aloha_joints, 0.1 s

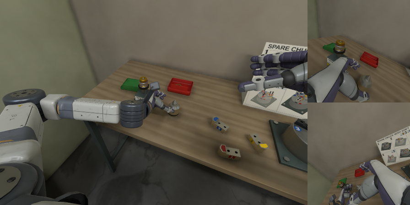R joints 75 42 -33 142 -118 84 -58, 421 -43 1183, 21 88 -42, 97 -22 1, 96, tips 15 -12 123, 21 106 124, 4 106 125, -13 107 122, -28 104 102. L joints 65 60 -79 135 12 -73 147, 542 163 921, 57 -58 -59, -71 -70 0, 80, tips 15 1 124, 24 -94 125, 7 -94 125, -10 -40 66, -21 -39 60. Torso joints 602. Camera 126 35 1320, 67 31 -68, 42 -91 0
[1.128, 1.047, -1.384, 2.349, 0.217, -1.282, 2.559, 0.84, 0.015, 0.001, 0.124, 0.024, -0.094, 0.125, 0.007, -0.094, 0.125, -0.010, -0.040, 0.066, -0.021, -0.039, 0.060, 1.308, 0.738, -0.581, 2.470, -2.065, 1.469, -1.008, 1.00, 0.015, -0.012, 0.123, 0.021, 0.106, 0.124, 0.004, 0.106, 0.125, -0.013, 0.107, 0.122, -0.028, 0.104, 0.102, 0.602]

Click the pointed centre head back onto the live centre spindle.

[1.115, 1.027, -1.390, 2.327, 0.198, -1.279, 2.563, 0.80, 0.015, -0.003, 0.124, 0.023, -0.092, 0.125, 0.007, -0.092, 0.125, -0.010, -0.040, 0.066, -0.021, -0.039, 0.060, 1.308, 0.739, -0.581, 2.469, -2.065, 1.468, -1.009, 1.00, 0.015, -0.012, 0.123, 0.021, 0.106, 0.124, 0.004, 0.106, 0.125, -0.013, 0.107, 0.122, -0.028, 0.104, 0.102, 0.602]
